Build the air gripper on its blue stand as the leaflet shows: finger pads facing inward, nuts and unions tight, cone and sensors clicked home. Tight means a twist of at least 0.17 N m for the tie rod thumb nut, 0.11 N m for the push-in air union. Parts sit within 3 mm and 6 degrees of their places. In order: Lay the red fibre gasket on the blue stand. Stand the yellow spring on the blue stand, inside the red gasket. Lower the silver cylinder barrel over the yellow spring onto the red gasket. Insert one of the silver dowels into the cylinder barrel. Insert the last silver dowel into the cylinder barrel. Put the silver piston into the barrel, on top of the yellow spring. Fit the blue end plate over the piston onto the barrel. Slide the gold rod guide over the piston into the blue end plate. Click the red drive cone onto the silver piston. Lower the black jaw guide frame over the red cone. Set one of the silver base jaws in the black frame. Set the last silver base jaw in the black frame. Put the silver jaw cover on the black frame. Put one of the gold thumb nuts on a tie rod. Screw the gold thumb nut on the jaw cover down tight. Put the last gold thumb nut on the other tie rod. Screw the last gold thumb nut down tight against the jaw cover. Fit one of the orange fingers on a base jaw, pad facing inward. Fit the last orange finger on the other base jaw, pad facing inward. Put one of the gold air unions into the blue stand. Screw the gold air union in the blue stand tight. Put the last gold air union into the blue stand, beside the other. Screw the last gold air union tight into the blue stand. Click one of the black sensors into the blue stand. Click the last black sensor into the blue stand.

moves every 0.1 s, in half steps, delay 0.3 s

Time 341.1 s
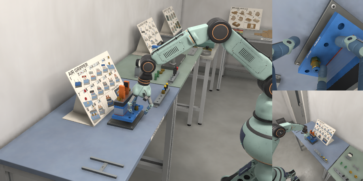C524 R509673575483598506407482533071t500457647i537521647m470532646e595569570

R511472485m492479499
Rm499495499
R498500500m503503500
hold
R494508496
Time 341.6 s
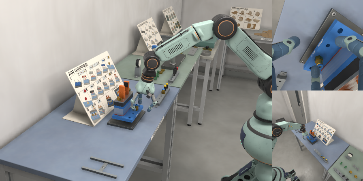C524 R513667571484598506408483534071t500457647i537521647m459517646e599565568

R477526487m501501500
R465538492
R471530518
R489514539
R505504538
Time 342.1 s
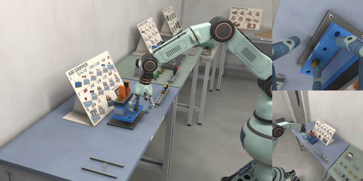C524 R509670570484599506408483534070t500457647i537521647m462521646e596568568

R516502525
R523500513m495498501
R526500504m494498501
R530500494m492493501
R527500482m494488500
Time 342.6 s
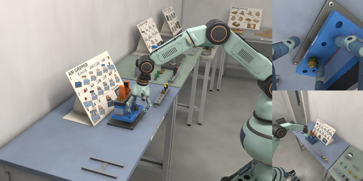C524 R508673576484598506408483534069t500457647i537521647m468526646e594571571

R520500465m499484500
R507500459m504479499
R484500467m512473499
R471498484m521469499
R476498508m529470497
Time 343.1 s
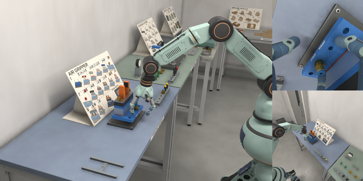C524 R511674573483598506407482533086t500457647i537521647m448541646e596568570

R490500525m534474496
R506500524m535478494
R517500513m531483493
R524500504m527484493
R528500494m524484493
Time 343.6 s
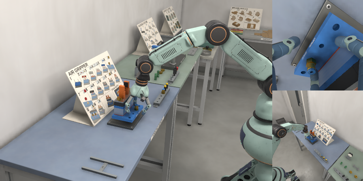C524 R506673576484599506408483534075t500457647i537521647m453519646e593572570

R529500484
R528492474
R524470464m519474492
R509466459m521470491
R487494453m525466490
